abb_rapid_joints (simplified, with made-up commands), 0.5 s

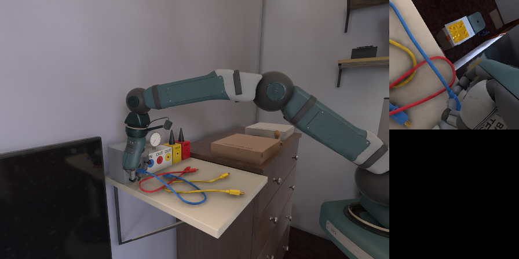R joints 22 46 54 70 -79, 646 -271 37, -20 -56 -81, 52 63 -57, 2, tips 19 35 107, 19 58 109, 7 44 63. Torso joints 539. Base. Camera 586 352 298, -17 -97 -19, -98 17 0
MoveAbsJ [22.1,46.1,54.3,70.1,-79.2], v10, fine, tool0;
g_MoveTo 1.8;
Set_thumb [18.8,34.5,106.6];
Set_index [18.8,58.2,108.7];
Set_middle [6.5,44.4,62.8];
Set_torso [538.5];
Set_base [0.0,0.0,0.0];

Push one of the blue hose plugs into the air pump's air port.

MoveAbsJ [22.6,40.4,65.9,55.6,-82.0], v150, fine, tool0;
g_MoveTo 0.0;
Set_thumb [20.2,51.7,96.2];
Set_index [21.8,40.6,97.3];
Set_middle [6.5,44.4,62.7];
Set_base [0.3,0.0,0.0];
